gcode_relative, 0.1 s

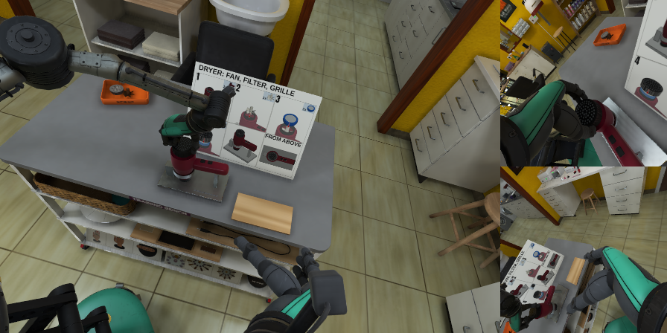R 483 -146 380, 25 83 -50, 78 -48 -39, 96, tips 15 -12 123, 21 106 124, 4 106 125, -13 107 122, -28 104 102. L 511 269 176, -1 1 -100, 54 -84 -1, 55, tips 15 -9 125, 24 -79 126, 7 -78 126, -10 -40 66, -21 -39 60. Base. Camera 322 -208 760, 44 44 -79, 83 -53 16

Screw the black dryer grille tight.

T2 G91 G1 X0.0 Y0.0 Z0.0 A0.0 B0.0 C0.0 S37.8
T2 M100 (thumb) 0.2 -5.9 -0.6
T2 M100 (index) -0.4 2.8 -0.1
T2 M100 (middle) 0.0 2.7 -0.8
T2 M100 (ring) 0.0 0.0 -1.0
T2 M100 (little) 0.5 0.0 -1.0
